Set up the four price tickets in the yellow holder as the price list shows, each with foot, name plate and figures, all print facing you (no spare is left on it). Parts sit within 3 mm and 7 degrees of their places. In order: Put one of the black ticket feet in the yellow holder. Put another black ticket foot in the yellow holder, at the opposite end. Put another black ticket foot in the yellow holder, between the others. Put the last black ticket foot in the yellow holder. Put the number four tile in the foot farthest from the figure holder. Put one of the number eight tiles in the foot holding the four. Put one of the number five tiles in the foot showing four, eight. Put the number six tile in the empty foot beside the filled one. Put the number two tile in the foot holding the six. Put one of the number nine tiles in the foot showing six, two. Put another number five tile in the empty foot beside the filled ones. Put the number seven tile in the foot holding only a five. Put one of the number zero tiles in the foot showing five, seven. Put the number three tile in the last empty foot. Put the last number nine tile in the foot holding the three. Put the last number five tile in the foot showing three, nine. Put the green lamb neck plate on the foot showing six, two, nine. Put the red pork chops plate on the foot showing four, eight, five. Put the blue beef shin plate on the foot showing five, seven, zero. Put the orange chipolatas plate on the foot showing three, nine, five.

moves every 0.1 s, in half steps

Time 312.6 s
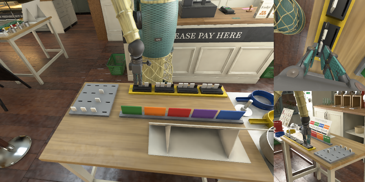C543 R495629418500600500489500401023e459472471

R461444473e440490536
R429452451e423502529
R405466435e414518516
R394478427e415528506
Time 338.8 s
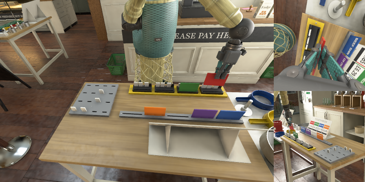C543 R608609395495599489489489401004e525489459

R534568525e515540468
R515560512e517530480
R504542503e507522483
R500524500e496516484
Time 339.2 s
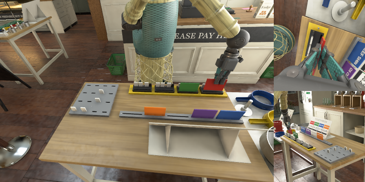C543 R612621398495599488489488401004e528496453

R498510501e493510490
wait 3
R500500500
hold
hold
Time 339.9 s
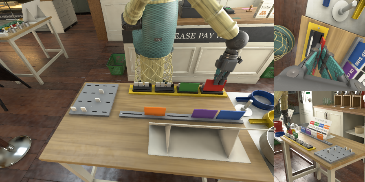C543 R611622398495599488489488401004e527498452

R500504500500498500500
R501508497500496500500
R501512497
R500512500
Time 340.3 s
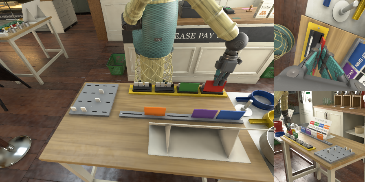C543 R612623397496599488491488401004e527499451

R499510503
R500498500
R500498500
hold
